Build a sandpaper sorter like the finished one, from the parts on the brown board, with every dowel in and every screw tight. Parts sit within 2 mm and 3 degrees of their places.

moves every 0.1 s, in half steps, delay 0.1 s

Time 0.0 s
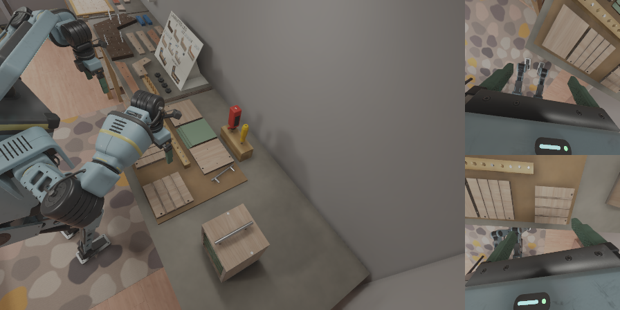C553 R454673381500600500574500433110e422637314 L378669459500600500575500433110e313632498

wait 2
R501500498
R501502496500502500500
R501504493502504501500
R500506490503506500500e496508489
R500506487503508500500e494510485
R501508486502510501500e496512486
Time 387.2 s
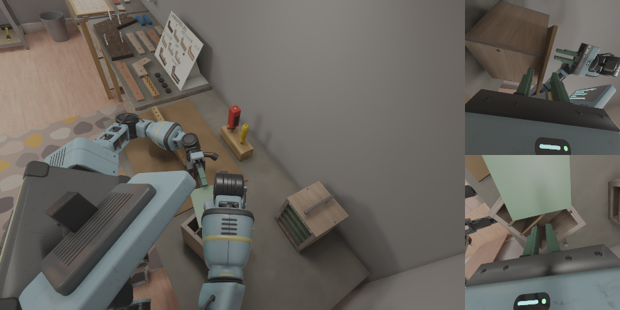C553 R512683324500600499595500531014e503635248 L497694357533500406500400500035e407704436

L509500476e518518491
L506500487e512510494
Le504502498
L500500500
L500500500500500500466
hold
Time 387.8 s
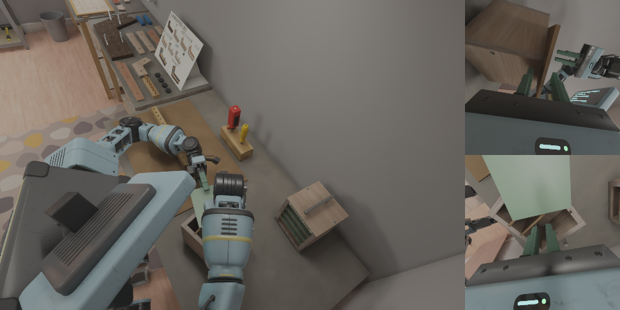C553 R512683324500600499595500531014e503635248 L498694354533499406500400501035e409707435

hold
hold
hold
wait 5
L500502503
hold
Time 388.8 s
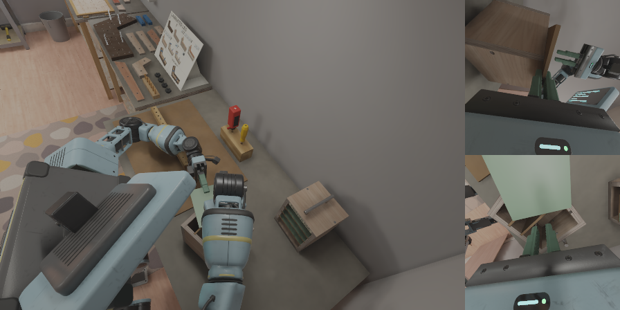C553 R512683324500600499595500531014e503635248 L498694354533499406500400501006e410707435

hold
hold
L500490500
L500478500
L500470500
R503500497 L501468498502500501500
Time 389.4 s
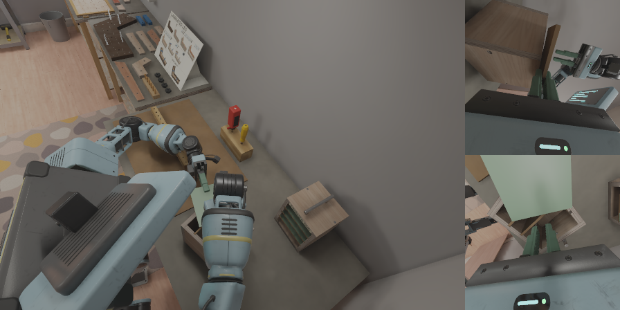C553 R512683324500600499595500531014e503635248 L498692354533500406500400500006e410706435

R520504485 L503460493512496510500
R540508473e506506477 L509452486525492517500
R549510468e507508475 L511448483532490521500
R549508468e507510475 L509448482534490522500
R550508466e508510478 L510446485534488525500
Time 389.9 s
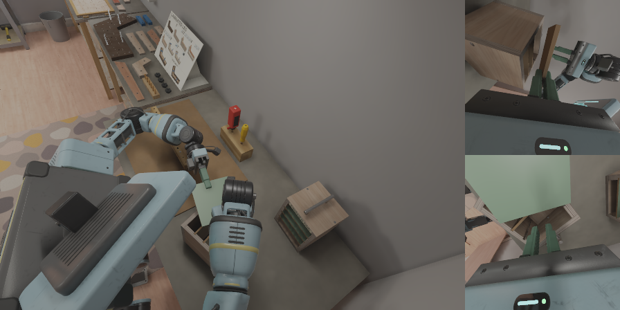C553 R521685318500600499595500531014e505637242 L500680351536523410514403481006e418689439

R555508464 L510440485535488526500
R556510463 L512438482535488526500
R556510463 L512440476537486525500
R556510466 L515446469538486526500
R557508464 L519454461538488526500
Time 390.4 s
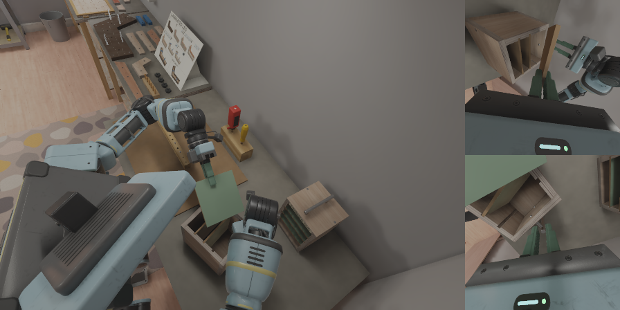C553 R534687309500600499595500531014e507640237 L502666346536557426537419455006e435673434

R557510461 L521468452538488526500
R557510461e503508487 L521482445538486526500
R556510463 L524494442538486526500
R555508464 L525500440537488525500
R557510464 L525504440537488525500
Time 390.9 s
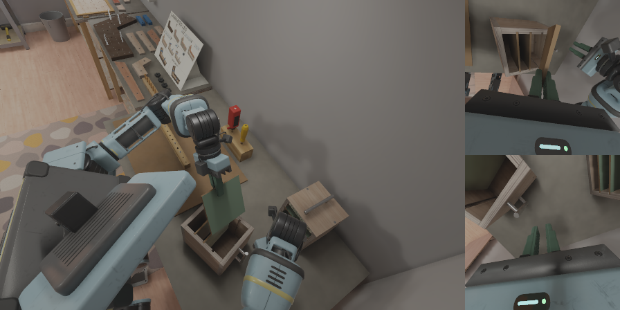C553 R549690299500600499595500531014e508644234 L508659333525587457560452436006e457649413

R557510464 L524504442538488526500
R555510464 L521504445537490525500e538450377
R550508466 L517510450532490521500e528464386
R541506474 L513512462525492517500
R524504486 L509508479515496510500
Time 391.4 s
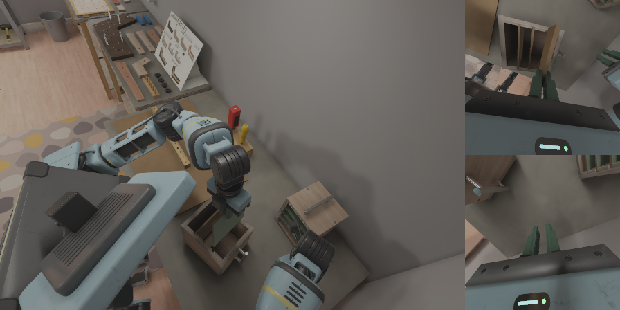C553 R564692288500600499595500531014e510648235 L514661318505600492574491434006e470635381

R509502495 L503504493
R503498500 L501500498500498500500
hold
L500500500500500500500
hold
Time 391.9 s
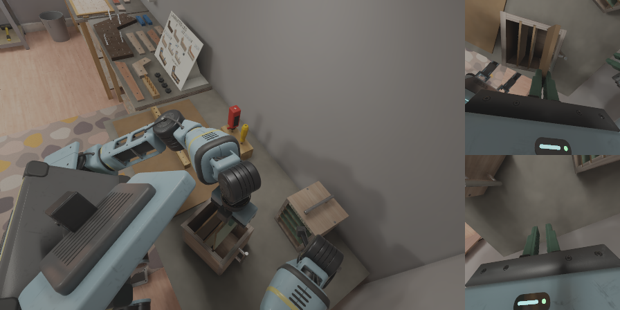C553 R567693287500600499595500531014e510649236 L515662315500600499576499435006e471635373

hold
L497502497504500498500
L493508492508502496500
L492510491509502495500
L493508492508500493500
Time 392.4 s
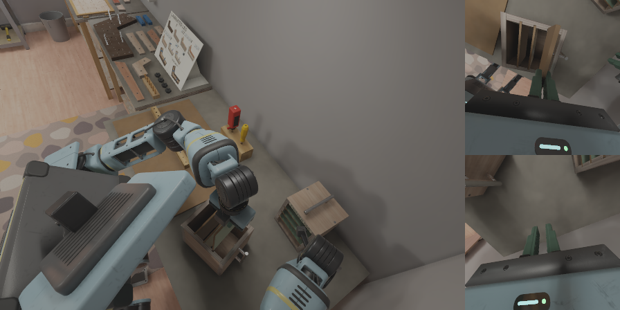C553 R567693287500600499595500531014e510649236 L514663314502600503576500434006e471634372

L497510495
L498510499
L500512500
L500510500
hold
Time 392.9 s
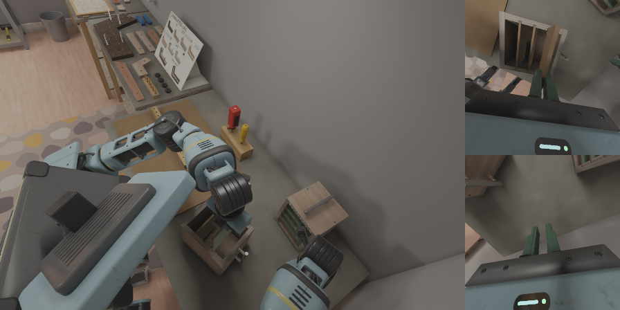C553 R567693287500600499595500531014e510649236 L513667313505600505576500435006e472635373

hold
L500500500
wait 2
L497500497
L495500493
L498502496499500502500
L500504500496500505500
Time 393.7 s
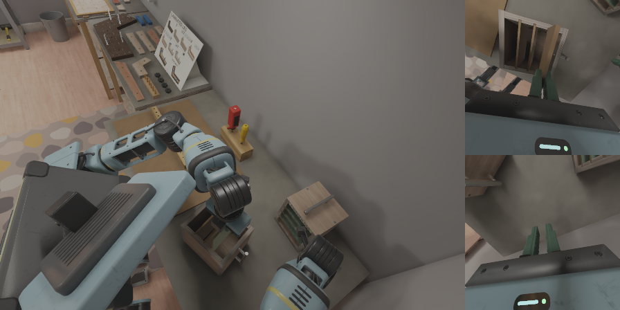C553 R567693287500600499595500531014e510649236 L513667312505600506576500435006e472635372

L503508503493500505500
L502508501493502505500
L500506500
hold
L498500499499500502500
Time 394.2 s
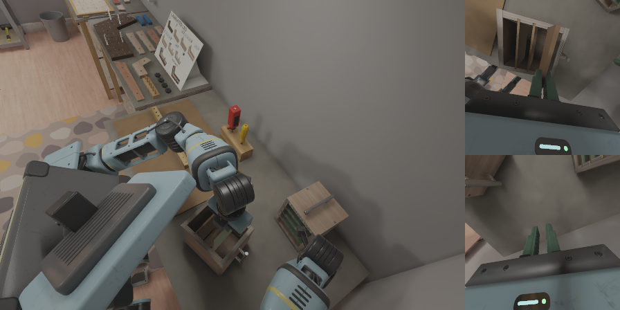C553 R568693287500600499595500531014e510649236 L514668313502600503575500434006e472637374

hold
L498500499
L502508501497500503500
L503518505495500503500
L503530505495500503500
L502542504
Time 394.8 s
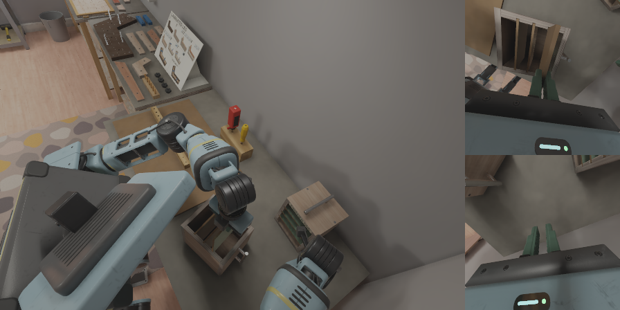C553 R567693286500600499595500531014e510649236 L514671314501600501575500434006e473638375

L502550501e504518514
L502552501
L500552500
R500500500 L500556500
L500556500
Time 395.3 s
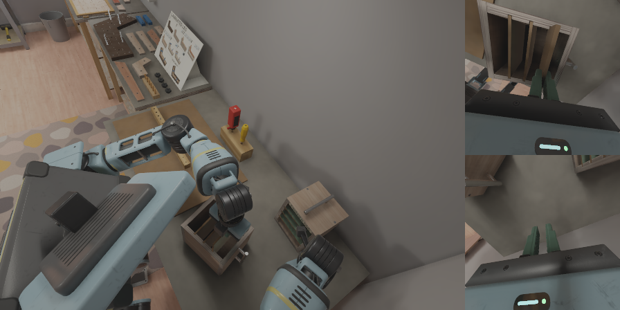C553 R567693287500600499595500531014e510649236 L514685314500600500575500434006e475645379

L500554500
L500554500
L500552500
L500540500e502516507
L500524500e500504503
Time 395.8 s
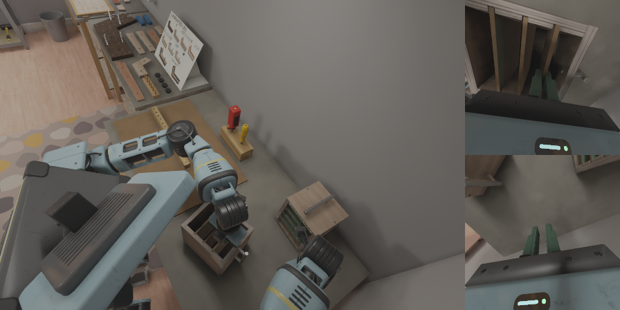C553 R567693287500600499595500531014e510649236 L515700314500600500575500434006e477653381

L500518500
L500516500
L500512500
hold
hold
L500506500502500501517
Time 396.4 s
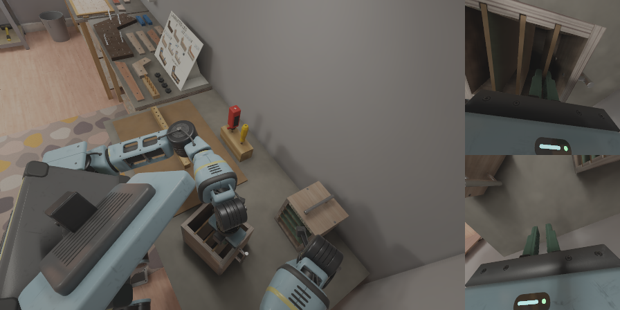C553 R567693286500600499595500531014e510649236 L515702314500600500576500434006e477654382

L499502502
L499502502500500500500
L500494500
L500476500
L500458500
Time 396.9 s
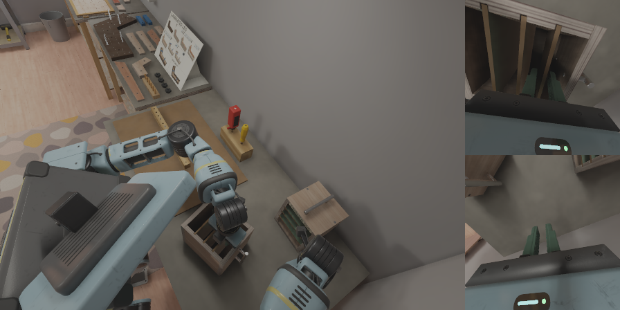C553 R567693287500600499595500531014e510649236 L514702314500600500576500434023e477654382

L500448500
L501448506500500500540
L502458542501502498540
L502466584504506495537e472482560
L501470604505508494500e465484572
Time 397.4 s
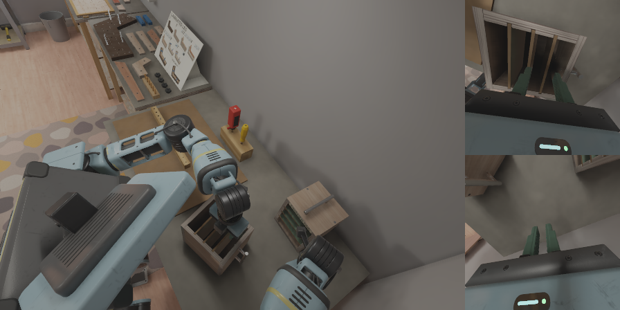C553 R568693286500600499595500531014e510649236 L515689323502600501574500433058e473648387

L503470605505508494500e465490569
L502472602507506495500e463494565
L503472601507506495500e462496559
L504472603505506494500e459494557
L502470602505506494500e456494554
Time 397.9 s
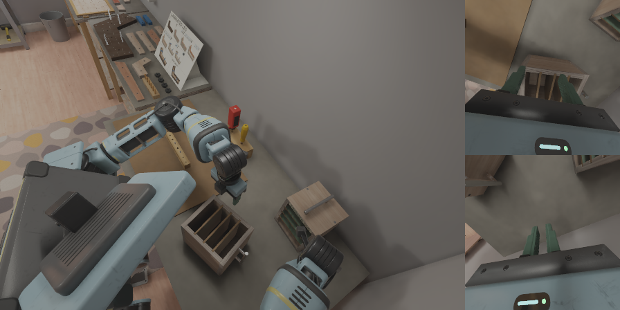C553 R567693286500600499595500531014e510649236 L516682349507600506570499429067e465646402

L502472602507508495500e457498550
L504474603507508495500e458500546
L504478603504506495500
L503484605505506494500
L501490607505508494500
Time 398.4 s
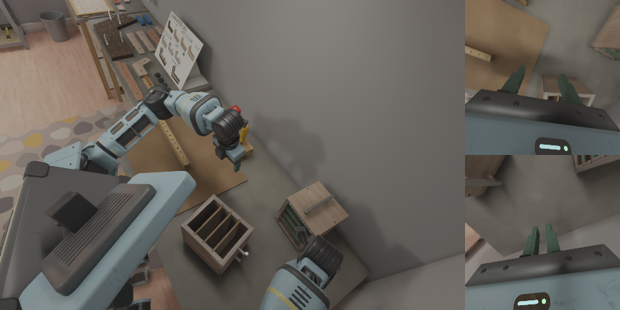C553 R567693286500600499595500531014e510649236 L517675377513599509565498424067e453646416

L501496607507508495500
L504498606507506495500e461510533
L505500605505506494500e460508530
L504500606505506494500e463510527
L503500605505506494500e468512523
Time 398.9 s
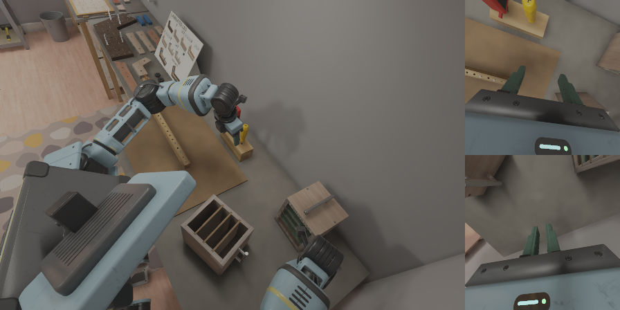C553 R567693286500600499595500531014e510649236 L518674406519597512560498420067e442649426

L501498607505508494500e471510520
L503500605507508495500e475508515
L503500605507506495500
L503500605505506494500
L503508595505506494500
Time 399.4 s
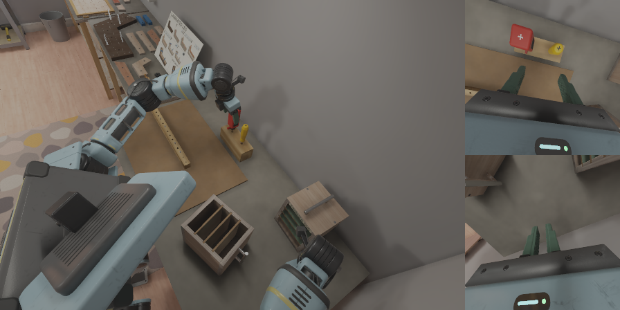C553 R567693286500600499595500531014e510649236 L519673435525596515554499416067e435652431

L503512579505506494500
L503508551
L501504524
L501502506503500500500
hold
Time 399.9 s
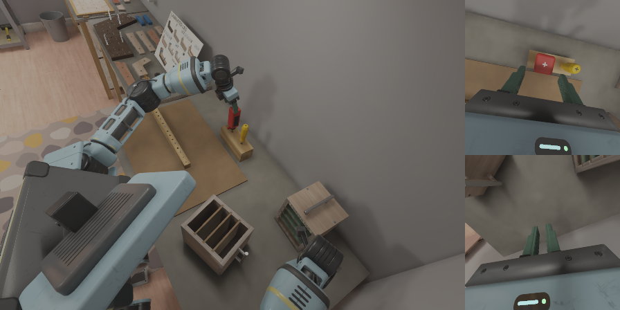C553 R567693287500600499595500531014e510649236 L519675450529594517551500414067e433655432

L500500500
hold
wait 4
L500498500
hold
hold
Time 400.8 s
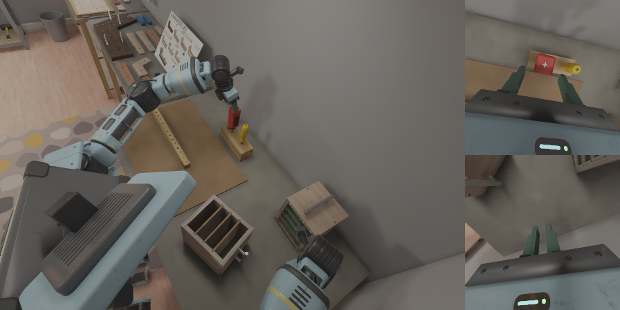C553 R567693287500600499595500531014e510649236 L519675450529594518551500414067e433655432

hold
L509520502498500499500
L516538505
L518546509
L517544508501502498500e503512503
L515544507e500512503
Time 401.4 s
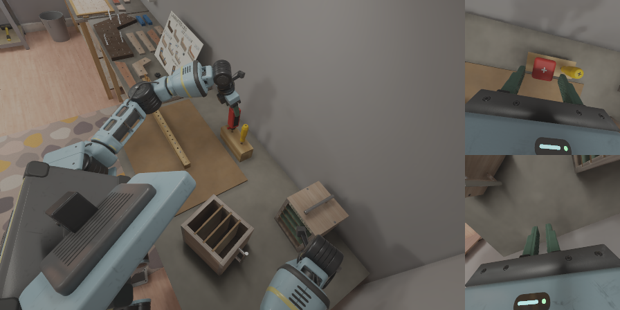C553 R567693287500600499595500531014e510649236 L522682451529594517551500414067e434657432

L514544509e502512501
L512546510e502516501
L514542509
L509526505
hold
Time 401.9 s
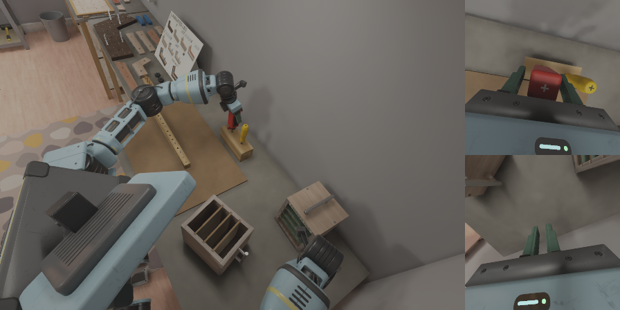C553 R567693287500600499595500531014e510649236 L526694453530594517551499414067e435661433

hold
L498498499500500500460
L500500500500500500460
L500500500500500500460
L500500500500500500460
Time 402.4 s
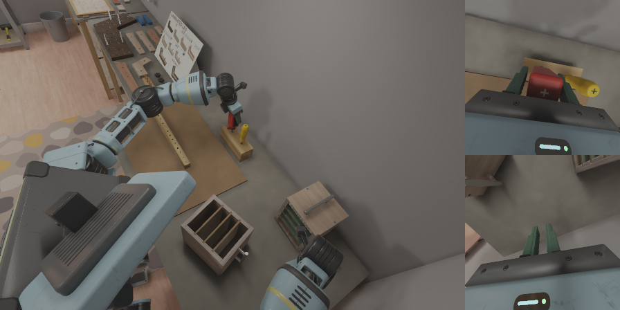C553 R567693287500600499595500531014e510649236 L526695453530594517550499414050e435662433

L500500500500500500490
L500500500500500500490
L500500500500500500490
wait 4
L500476500
L500452500
L498440499
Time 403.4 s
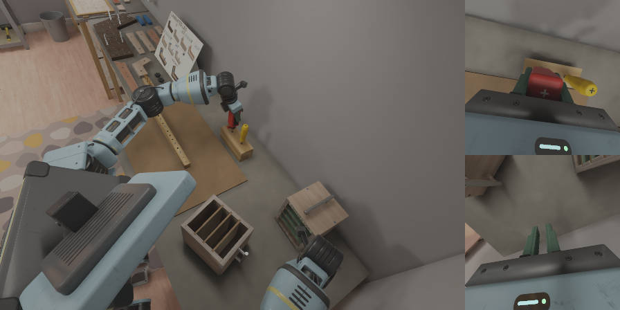C553 R568693287500600499595500531014e510649236 L526692454530594517550499414042e436661433

L498440499
L500440500
L501444493
L494454459500510500500
L490464423500520500500e481484505
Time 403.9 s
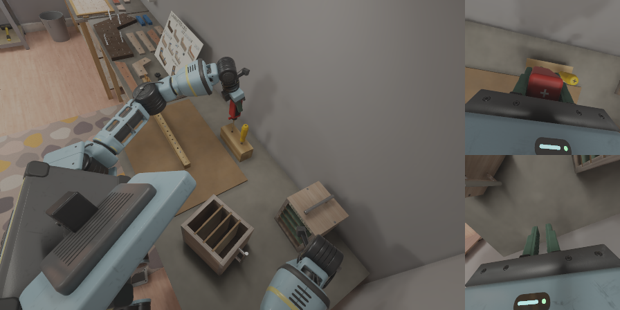C553 R568693287500600499595500531014e510649236 L526676450531594516548500412042e438654429

L486474406500522500500
L485480401500524500500
L487488402500524500500
L487492402497524500500
L487496399499524502500e498494499
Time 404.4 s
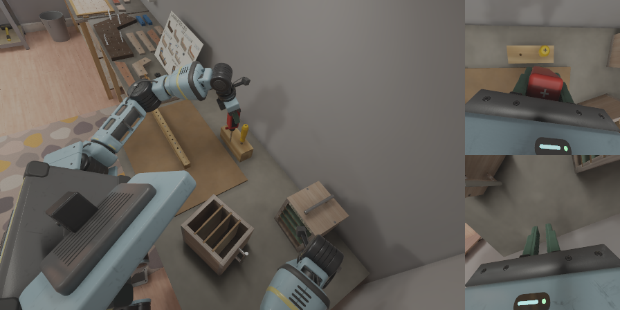C553 R567693287500600499595500531014e510649236 L522671424534594509528500404042e434653431

L485498398500524500500e498494499
L485502398500524500500e505496497
L485508401499524502500e508502496
L487518402499526502500e511506496
L487526405500526500500e511506496
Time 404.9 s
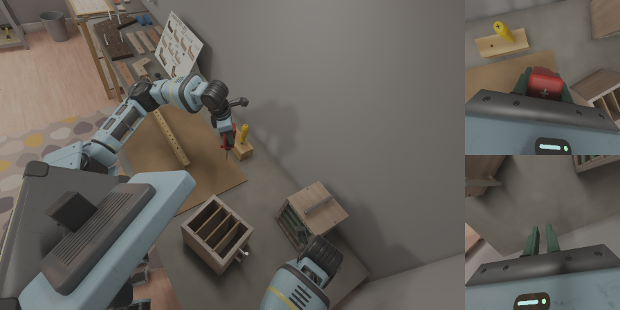C553 R567693287500600499595500531014e510649236 L518673400535594503508500400042e435652430

L486536409500524500500e515508494
L487538417500522500500e515508494
L492524450497514500500
L497506482
L498498499500500500500
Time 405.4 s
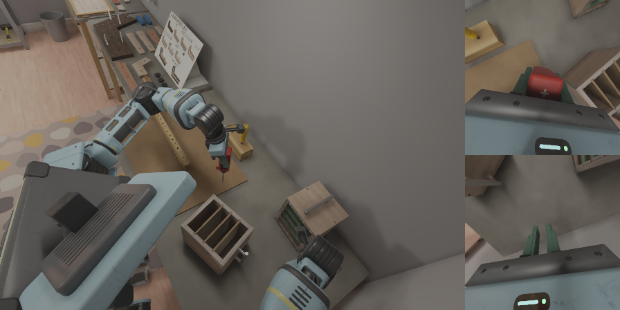C553 R568693286500600499595500531014e510649236 L515681380535594496490500401042e439654429

hold
hold
B500501501
B497504510
B492509526
